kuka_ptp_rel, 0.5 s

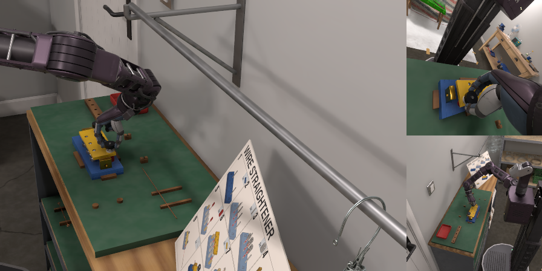R joints 96 52 -127 88 135 -69 -116, 410 -230 88, 0 0 -100, -66 75 -1, 21, tips 11 22 104, 21 56 105, 5 56 104, -8 34 50, -17 33 46. Torso joints 674. Base. Camera -47 -1505 841, 44 76 -47, 87 -48 3

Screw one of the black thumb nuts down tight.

PTP_REL {A1 6.69, A2 15.09, A3 -7.68, A4 19.95, A5 -19.35, A6 36.77, A7 58.92}
GRIP(6.8)
SET_thumb({thumb_x 0.2, thumb_y -5.2, thumb_z 2.2})
SET_index({index_x -0.4, index_y 3.3, index_z 0.4})
SET_middle({middle_x 0.3, middle_y 3.3, middle_z 1.4})
SET_ring({ring_x 0.1, ring_y 0.9, ring_z -1.7})
SET_little({little_x -0.2, little_y 1.1, little_z -1.3})
